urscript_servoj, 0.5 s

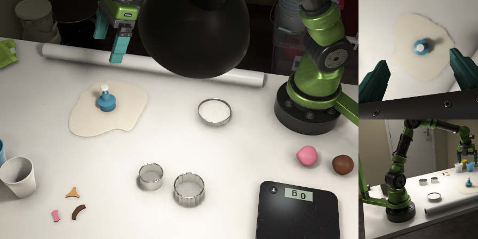R joints 21 24 -27 90 14 64 108, 411 -301 199, 37 -3 -93, -9 -100 0, 94. Camera 701 441 799, -37 -56 -74, -83 55 0
servoj([0.3709, 0.4261, -0.4751, 1.5648, 0.2361, 1.1142, 1.8893])
rq_move(1)

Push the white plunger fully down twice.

halt
